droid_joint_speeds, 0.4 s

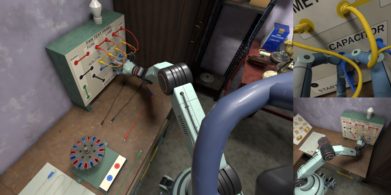R joints 41 49 82 134 57 -5, 666 -405 196, 100 -6 -6, -9 -63 -77, 6, tips 0 -10 130, 10 3 133, -11 4 133. Torso joints 265. Base. Camera 141 236 852, 26 -58 -77, -88 -46 5

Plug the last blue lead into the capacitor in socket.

[0.02, 0.01, 0.00, -0.01, 0.02, 0.00, 1.00, 0.000, 0.000, 0.000, 0.000, 0.000, 0.000, 0.000, 0.000, 0.000, 0.000, 0.000, 0.000, 0.000]
